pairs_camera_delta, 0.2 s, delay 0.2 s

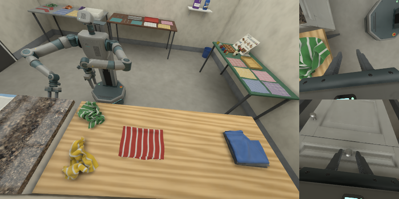R -974 36 1109, -12 99 10, 99 12 4, 50. L -560 -143 1113, -10 62 77, 7 -77 63, 53. Base. Camera 1752, 11 -63 -77

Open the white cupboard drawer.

R: position x=+0 y=+6 z=+0 rotation rx=-0.2 ry=+0.0 rz=+0.0 | L: position x=+0 y=+0 z=+0 | base forward=+0 left=+0 turn_left=+0.0
